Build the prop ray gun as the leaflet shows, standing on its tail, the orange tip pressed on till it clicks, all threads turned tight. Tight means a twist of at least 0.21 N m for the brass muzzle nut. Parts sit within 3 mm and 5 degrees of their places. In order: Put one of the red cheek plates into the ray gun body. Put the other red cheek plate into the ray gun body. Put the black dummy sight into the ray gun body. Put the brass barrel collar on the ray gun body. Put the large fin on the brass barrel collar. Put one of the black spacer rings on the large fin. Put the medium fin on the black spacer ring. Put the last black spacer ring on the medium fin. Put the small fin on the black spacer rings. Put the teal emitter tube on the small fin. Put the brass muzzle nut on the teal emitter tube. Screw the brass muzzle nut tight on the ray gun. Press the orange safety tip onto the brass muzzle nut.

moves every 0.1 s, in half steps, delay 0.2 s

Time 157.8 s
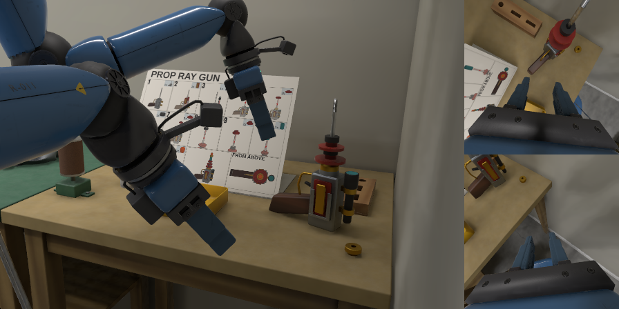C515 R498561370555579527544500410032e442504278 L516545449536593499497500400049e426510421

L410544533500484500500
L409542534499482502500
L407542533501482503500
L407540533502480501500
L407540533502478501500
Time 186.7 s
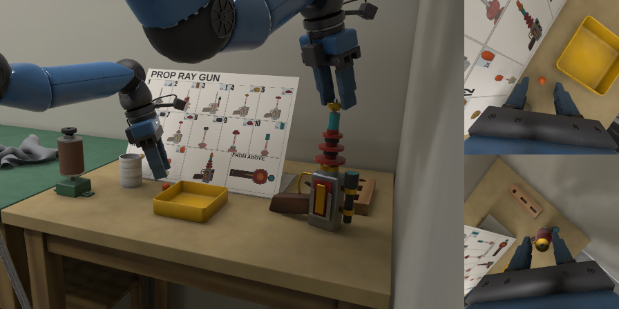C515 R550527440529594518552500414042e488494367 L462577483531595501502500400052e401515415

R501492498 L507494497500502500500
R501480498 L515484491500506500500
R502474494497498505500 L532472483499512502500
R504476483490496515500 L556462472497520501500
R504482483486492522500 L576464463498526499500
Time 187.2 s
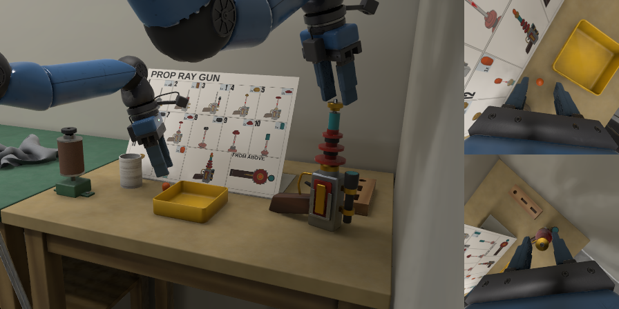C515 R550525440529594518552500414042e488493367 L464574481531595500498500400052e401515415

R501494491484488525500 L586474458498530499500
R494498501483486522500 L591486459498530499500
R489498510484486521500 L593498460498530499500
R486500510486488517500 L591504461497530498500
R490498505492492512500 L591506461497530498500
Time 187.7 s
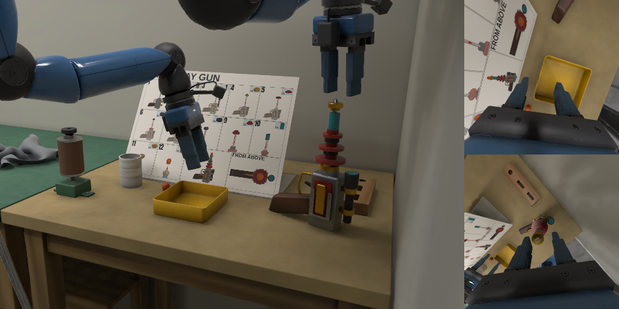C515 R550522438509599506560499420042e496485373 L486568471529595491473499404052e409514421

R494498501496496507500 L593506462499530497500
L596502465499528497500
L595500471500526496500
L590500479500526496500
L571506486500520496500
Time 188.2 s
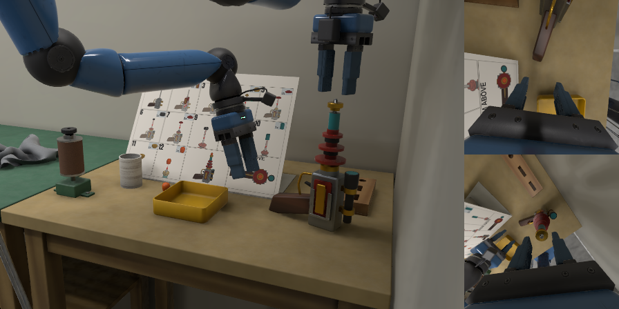C515 R548522439500600500564500423042e500478377 L512569461527595482447498415052e427509429

L541516491499510497500
L515518495
L504508498
hold
hold
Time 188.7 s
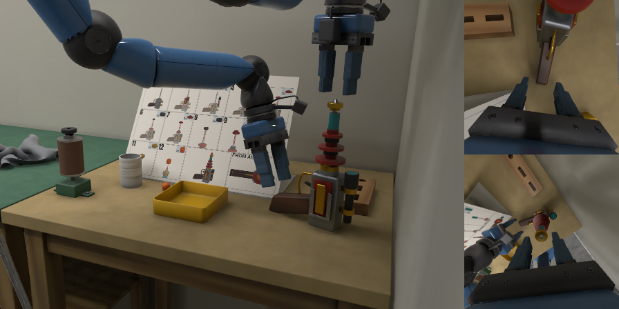C515 R548522439500600500564500423042e500478377 L526572458526594478437499422052e441501434

hold
L502514497501502498500
L506528494
L510536492
L510536492
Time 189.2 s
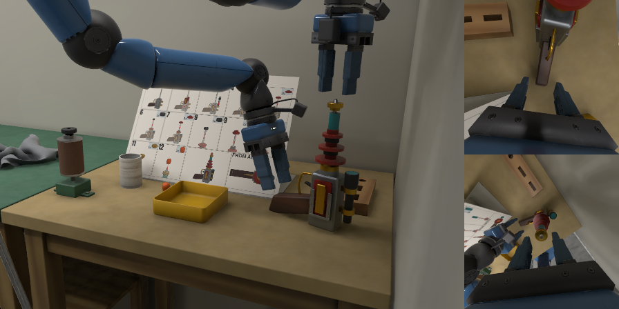C515 R548522439500600500564500423042e499478377 L526575457526594478437500423052e441501434

L507530493
L506516494
L502508497
hold
hold
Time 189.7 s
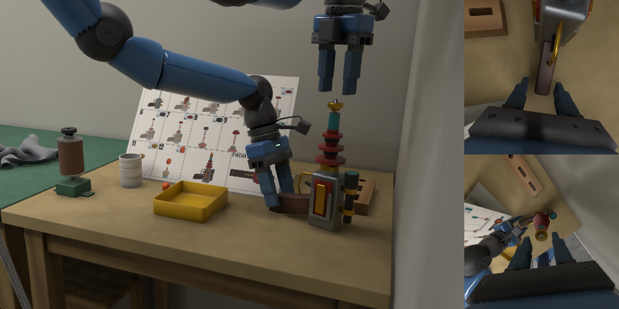C515 R548522439500600500564500423042e500478377 L528582455527594478437500423052e446498435

hold
L498498499500500500460
L498498499500500500460
L500500500500500500460
L500500500
L500498500500500500460
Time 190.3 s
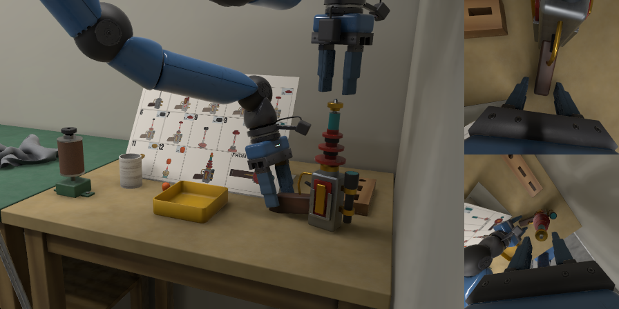C515 R548522439500600500564500423042e500478377 L528582455527594478437500423048e446498435

hold
hold
hold
hold
hold
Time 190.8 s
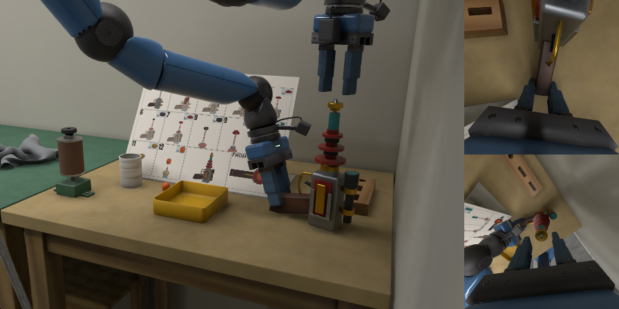C515 R548522439500600500564500423042e500478377 L528582455527594478437500423028e446498435

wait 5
R500508500
R500518500
R500522500
R500520500
R500518500
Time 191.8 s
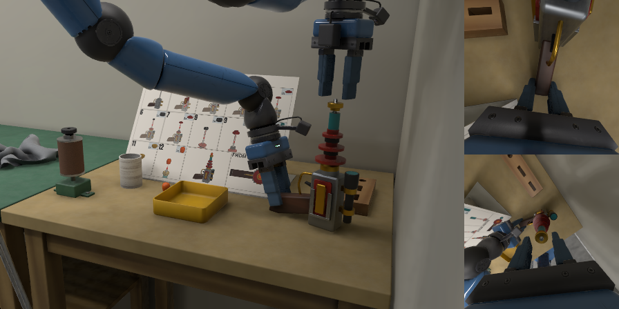C515 R548525439500600500564500423042e499478377 L528582455527594478437500423028e446498435

R498514499
R498508499
hold
hold
hold
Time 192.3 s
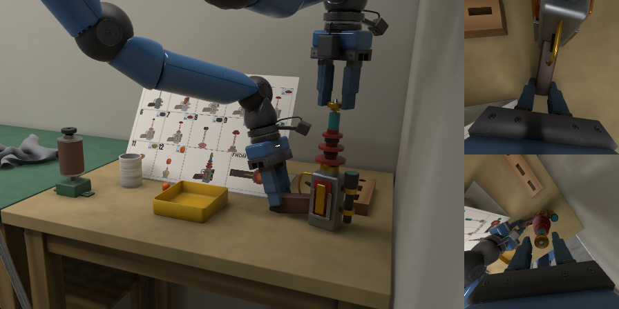C515 R548529439500600500564500423042e499479377 L528582455527594478437500423028e446498435

R498498499500498500460
R498498499500498500460
R500500500500500500460
hold
R499498497500500500470
hold
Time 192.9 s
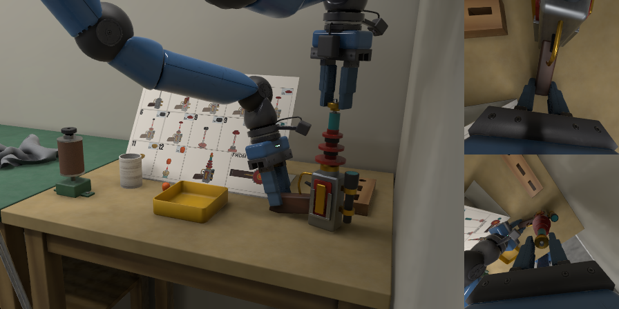C515 R548529439500600500565500424028e499479377 L528582455527594478437500423028e446498435

hold
R500500500
hold
hold
hold
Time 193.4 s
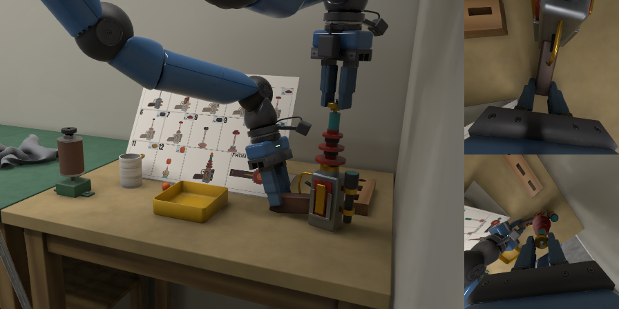C515 R548529439500600500565500424027e499479377 L528582455527594478437500423028e446498435

hold
R498502499500516500500
R498500499500538500500
R498500499500566500500
R500500500500590500500
R498500499500602500500
R498500499500604500500
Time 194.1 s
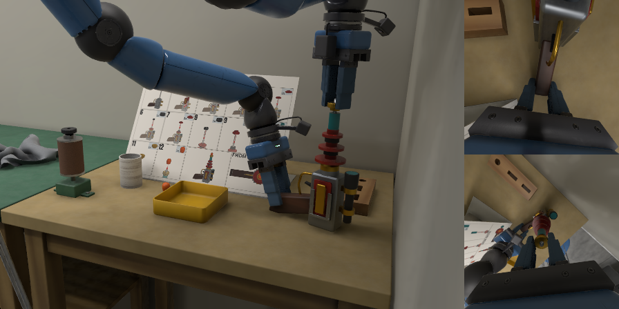C515 R548529439500600500540500409027e499479377 L528582455527594478437500423028e446498435

R500500500500604500500
R500500500500604500500
R500500500500604500500
R499500502501604498500
R499500502501604498500
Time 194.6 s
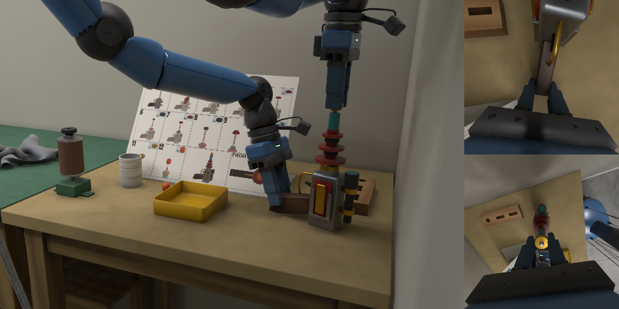C515 R548529439500600500446500416027e499478377 L528582455527594478437500423028e446498435

R499500502500604500500
R500500500501606498500
R500500500501606498500
R500500500501604498500
R500500500501604498500
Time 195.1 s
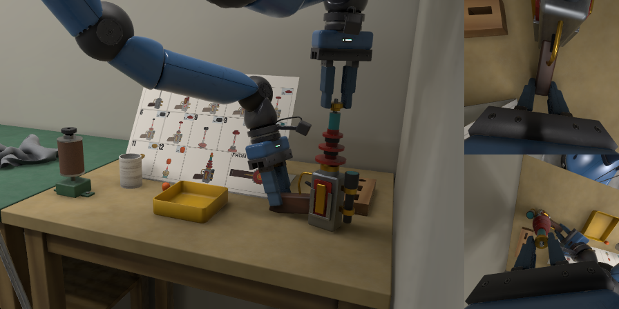C515 R548529439500600500400500499027e499479377 L528582455526594478437500422028e446498435

R500500500501604498500
R502500501501604498500
R502500501500604500500
R500500500500604500500
R500500500501604498500
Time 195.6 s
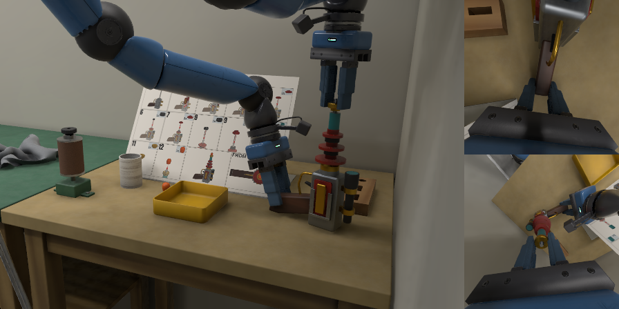C515 R548529439500600500445500584027e499479377 L528582455526594478437500422028e446498435

R500500500501604498500
R501500498500604500500
R501500498500604500500
R501500498501604498500
R500500500500604500500
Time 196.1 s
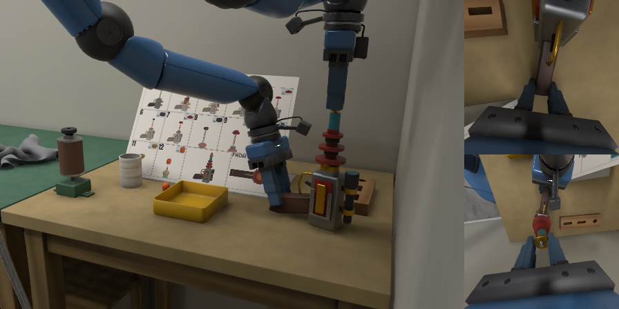C515 R548529439500600500540500592027e499479377 L528582455526594479437500422028e446498435

R500500500500604500500
R500500500500604500500
R501500498500604500500
R501498498500600500500
R501498498500578500500
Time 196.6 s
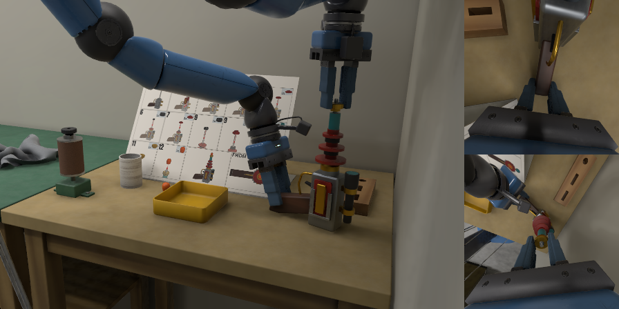C515 R548529439500600500599500517027e499479377 L528582455526594479437500423028e446498435

R498498499501550498500
R498498499501524498500
hold
R500498500500500500500
hold
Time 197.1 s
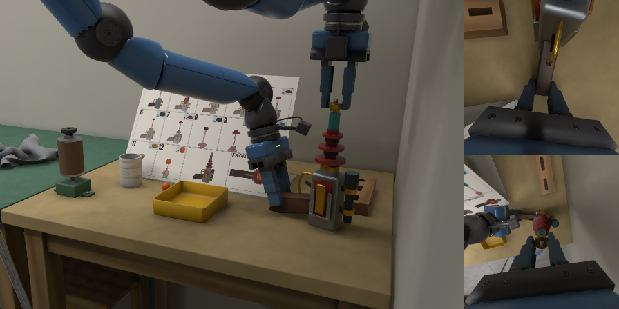C515 R548529439500600500590500457027e499479376 L528582455527594479437501423028e446498435

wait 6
R498498499500500500510
hold
hold
hold
hold
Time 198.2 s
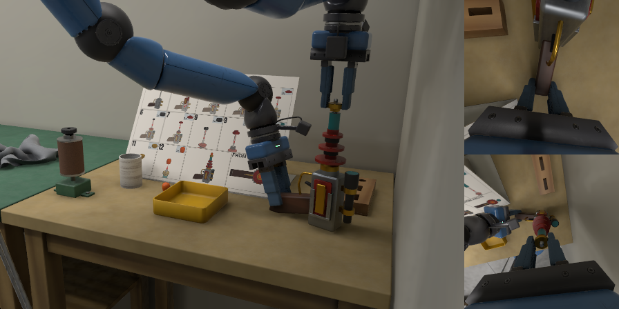C515 R548529439500600500590500456027e499479377 L528582455527594479437500423028e446498435

hold
R498502499500492500500
R498510499500476500500
R500512500500450500500
R500506500500422500500
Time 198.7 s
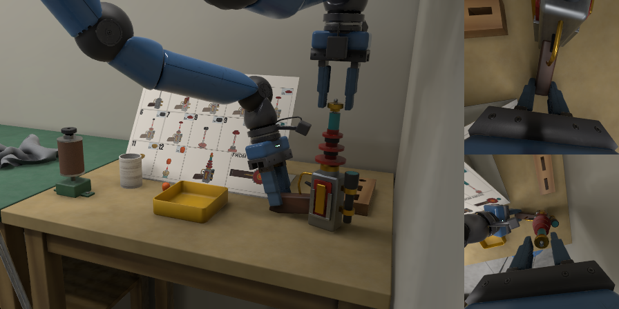C515 R548529439500600500592500461037e499479376 L528582455527594478437500423028e446498435

R498500499500404500500
R498498499500398500500
R498498499500398500500
R498498499500398500500
R498500499500398500500
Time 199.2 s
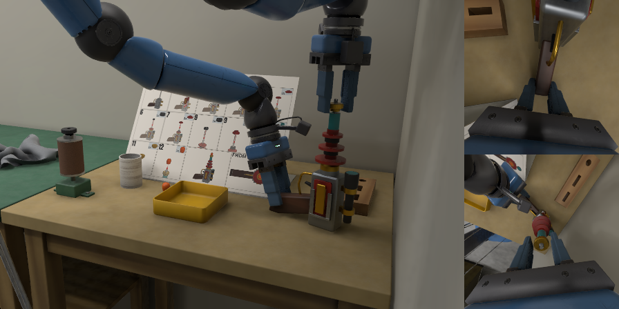C515 R548531439500600500592500540037e499479376 L528582455527594478437500423028e446498435

R500500500500398500500
R501500498500398500500
R499498497500398500500
R498498499500398500500
R498498499500398500500
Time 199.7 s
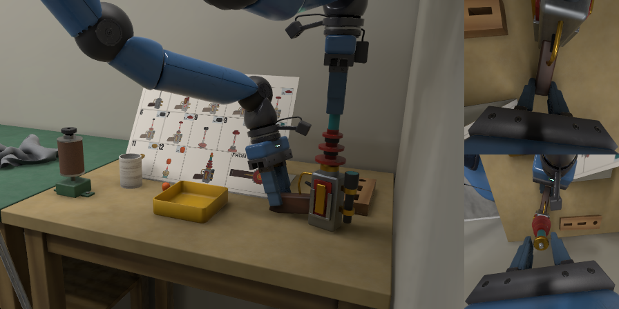C515 R548531439500600500519500598037e499479376 L528582455527594478437500423028e446498435

R500500500500398500500
R500500500500398500500
R498498499500398500500
R498498499500398500500
R498500499500398500500
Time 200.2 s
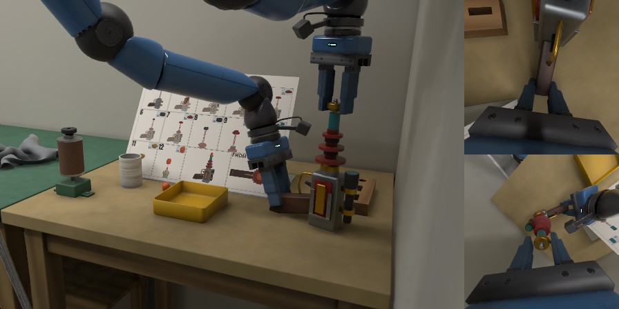C515 R548531439500600500429500570037e499479376 L528582455527594478437500423028e446498435

R500500500500398500500
R500498500500398500500
R498498499501398498500
R498498499501398498500
R498500499498398499500
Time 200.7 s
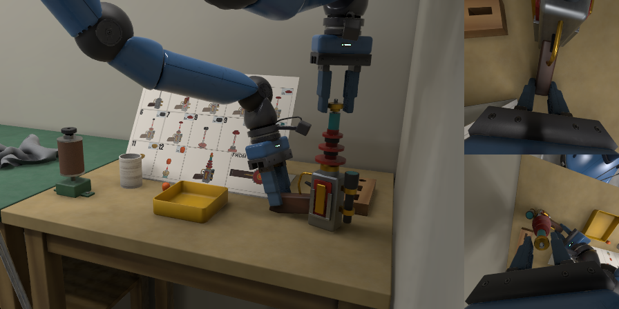C515 R548530439500600500402500481037e499479377 L528582455527594478437500423028e446498435

R500498500500398500500
R500500500500398500500
R501500498500398500500
R498498499500398500500
R498498499500398500500
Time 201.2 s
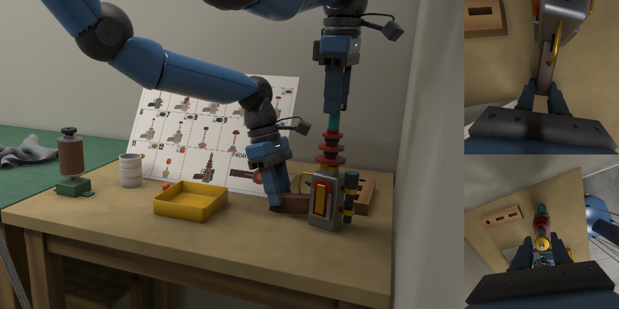C515 R548531439500600500461500408037e499479376 L528582455527594478437500423028e446498435

R498500499500398500500
R500498500501412498500
R500498500501438498500
R498500499500464500500
hold
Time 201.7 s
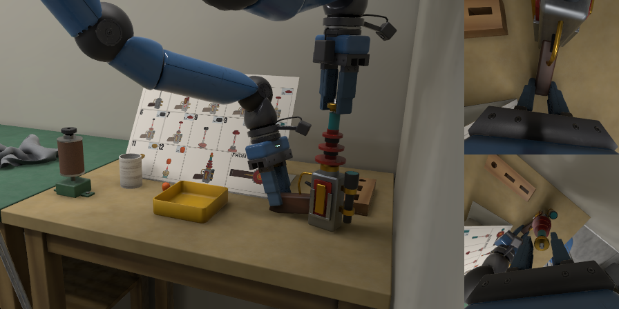C515 R548530439500600500547500412037e499479376 L528582455527594478437500423028e446498435

R498498499500498500500
hold
hold
R500500500500500500463
hold
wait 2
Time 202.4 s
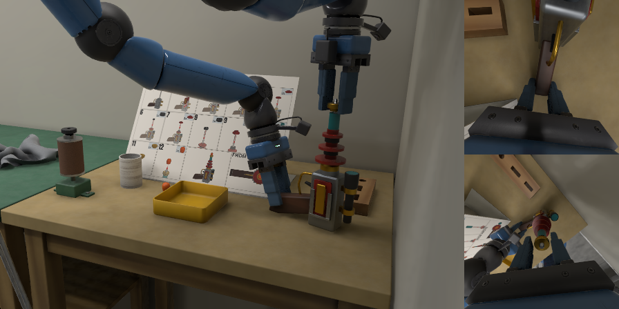C515 R548531439500600500556500417037e499479376 L528582455527594478437500423028e446498435

hold
R498498499
R498498499500510500500
R498498499500524500500
R498498499500548500500
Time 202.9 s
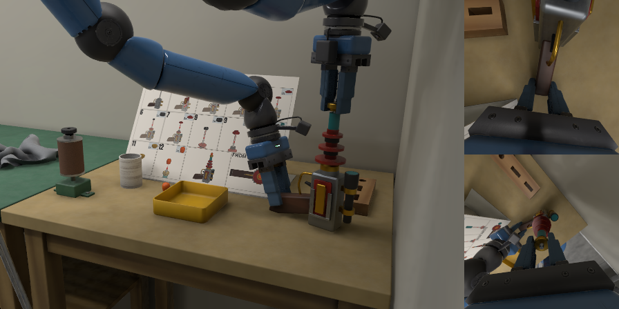C515 R548531439500600500556500417027e499479376 L528582455527594478437500423028e446498435

R498498499500578500500
R498498499500598500500
R498498499500602500500
R498498499500602500500
R498498499500602500500
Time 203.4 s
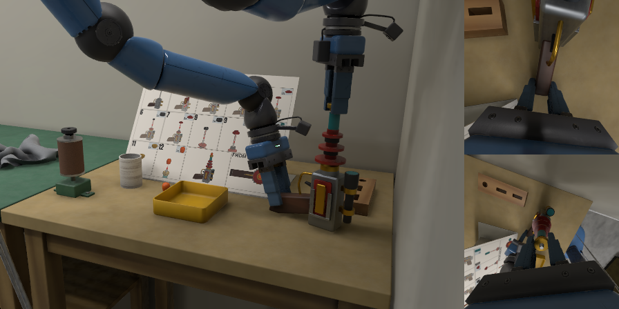C515 R548531439500600500503500400027e499479376 L528582455527594478437500423028e446498435

R500498500500602500500
R500498500500602500500
R500498500500602500500
R498498499500602500500
R498498499501602498500
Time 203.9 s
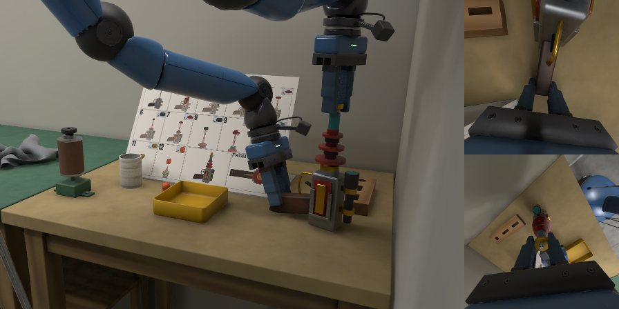C515 R548531439500600500419500441027e499479376 L528582455527594478437500423028e446498435

R500498500501604498500
R500498500500602500500
R500498500500602500500
R500498500501602498500
R500498500501602498500
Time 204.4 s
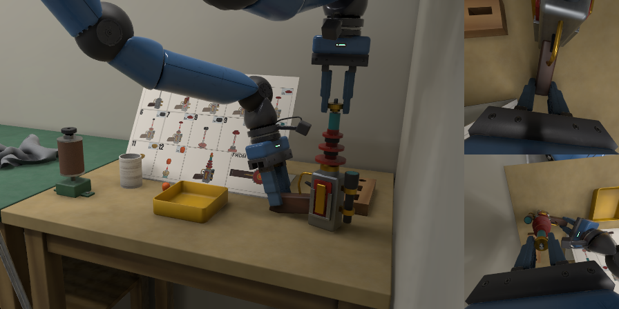C515 R548531439500600500406500534027e499479377 L528582455527594478437500423028e446498435

R500498500501602498500
R500498500501602498500
R500496500500602500500
R500496500500604500500
R500496500501604498500
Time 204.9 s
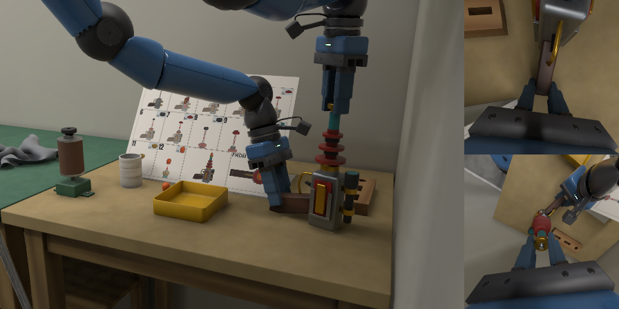C515 R548531439500600500475500597027e499479376 L528582455526594478437500423028e446498435

R498496499501602498500
R498496499500602500500
R500496500500602500500
R500496500500602500500
R499496497501602498500
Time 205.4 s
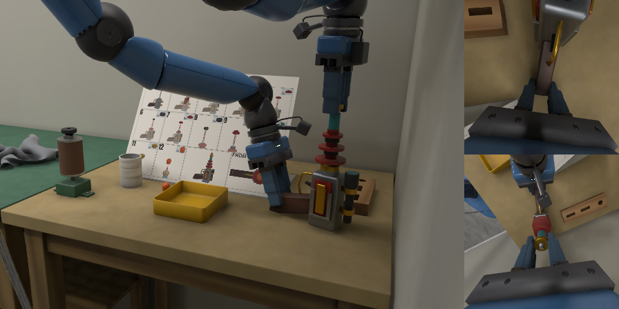C515 R548531439500600500567500574027e499479376 L528582455526594478437500423028e446498435

R498496499501602498500
R500496500500602500500
R500496500500588500500
R498496499501562498500
R498496499501536498500
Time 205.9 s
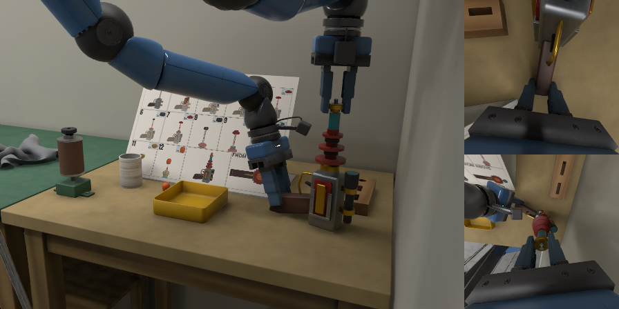C515 R548531439500600500599500486027e499479377 L528582455527594478437500423028e446498435

hold
hold
R498496499500500500500
hold
hold
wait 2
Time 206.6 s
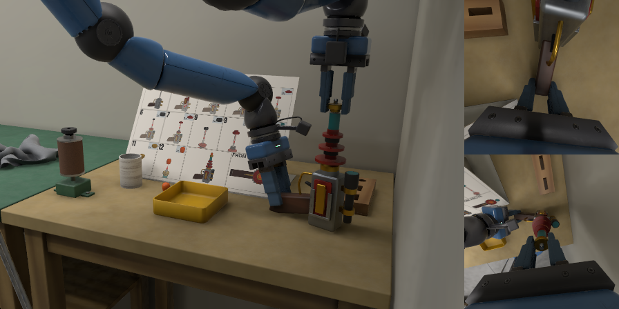C515 R548531439500600500590500456027e499479376 L528582455527594479437500423028e446498435

R498494499
hold
hold
R498494499500500500510
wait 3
R497502498500492500500
R498502499500476500500
R498502499500450500500
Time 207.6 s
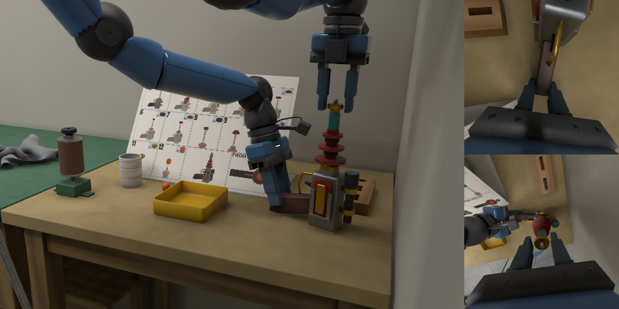C515 R548530439500600500590500456037e499479376 L528582455527594479437500422028e446498435

R498500499500422500500
R499500497500404500500
R500500500500398500500
R500500500500398500500
R498498499500398500500
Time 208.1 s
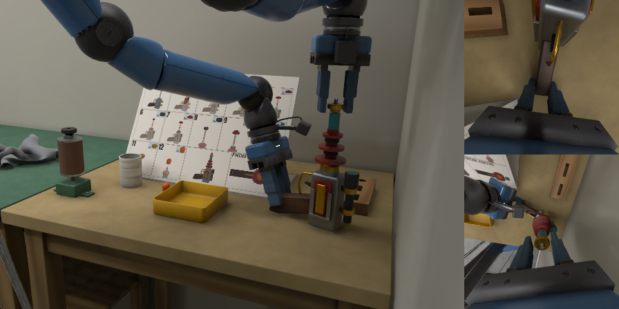C515 R548531439500600500599500512037e499479376 L528582455527594478437500423028e446498435

R498498499500398500500
R498498499500398500500
R500498500500398500500
R500500500500398500500
R498500499500398500500
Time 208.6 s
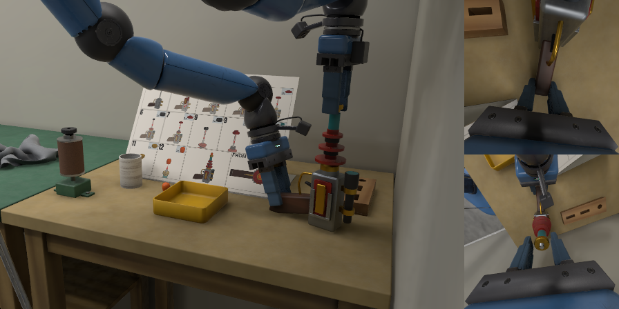C515 R548531439500600500546500589037e499479376 L528582455527594478437500423028e446498435

R498498499500398500500
R498498499500398500500
R500498500500398500500
R498500499500398500500
R498500499500398500500
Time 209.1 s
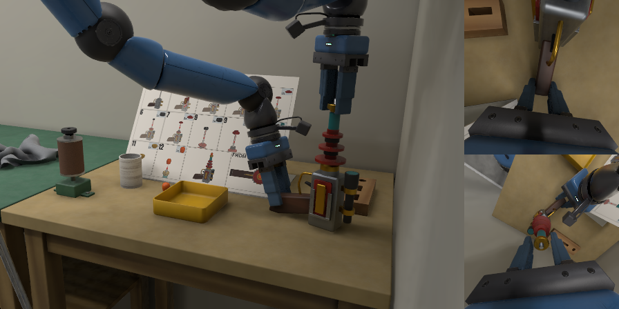C515 R548531439500600500452500588037e499479376 L528582455527594478437500423028e446498435

R498500499500398500500
R500498500500398500500
R501498498500398500500
R501498498501398498500
R498498499501398498500
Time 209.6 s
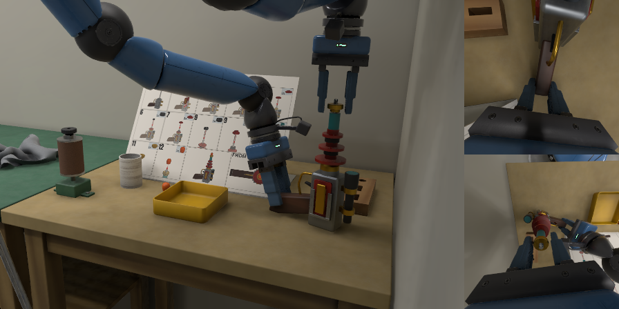C515 R548531439500600500400500510037e499479376 L528582455527594478437500423028e446498435

R498500499500398500500
R498500499500398500500
R500498500500398500500
R498498499500398500500
R500498500500398500500
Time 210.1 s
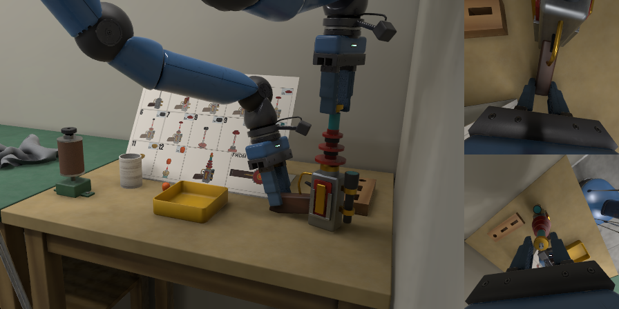C515 R548531439500600500436500423037e499479376 L528582455527594478437500423028e446498435

R498500499500398500500
R498498499501398498500
R498500499501412498500
R500500500500438500500
R500498500500464500500
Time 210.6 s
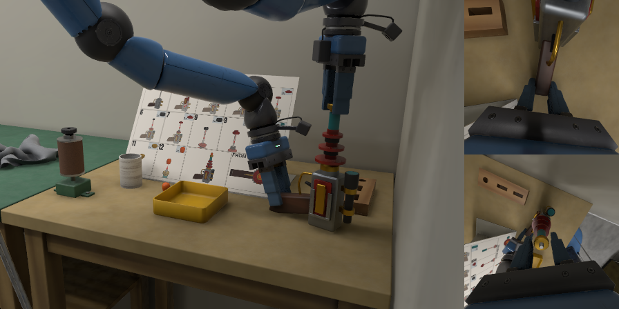C515 R548531439500600500528500404037e499479376 L528582455527594478437500423028e446498435

hold
hold
hold
R498500499500500500500
R498500499500500500463
hold
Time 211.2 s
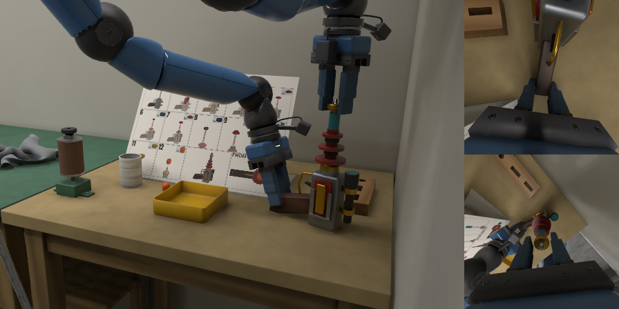C515 R548531439500600500556500417037e499479376 L528582455527594478437500423028e446498435

hold
hold
hold
hold
R500498500500502500500
R500498500500516500500
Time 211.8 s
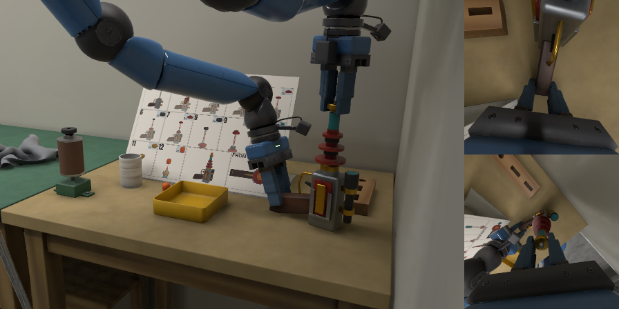C515 R548531439500600500556500417027e499479376 L528582455527594479437500423028e446498435

R500498500500536500500
R498498499500564500500
R498498499500588500500
R498498499500600500500
R500498500500602500500
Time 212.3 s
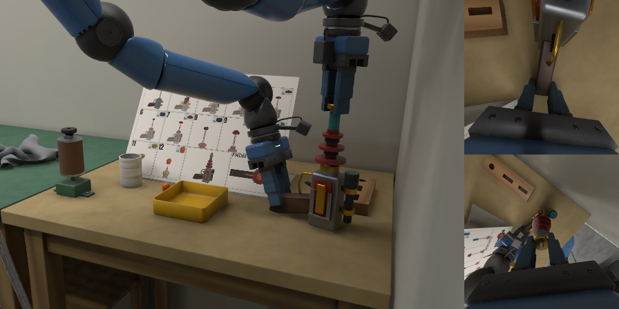C515 R548531439500600500531500405027e499479376 L528582455527594478437500423028e446498435

R500498500500602500500
R498498499500602500500
R498498499500602500500
R498498499500604500500
R498498499500604500500
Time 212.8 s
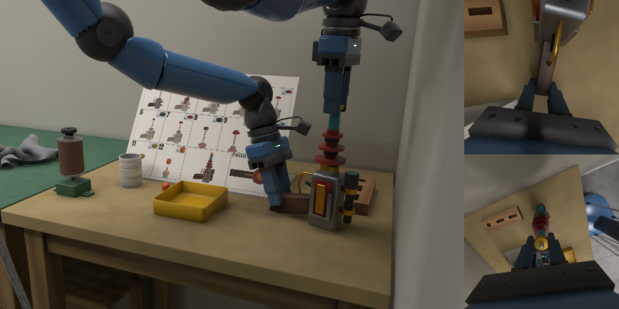C515 R548531439500600500440500420027e499479376 L528582455527594479437500423028e446498435

R498498499500602500500
R498498499500602500500
R498498499500602500500
R498498499500602500500
R498498499500602500500
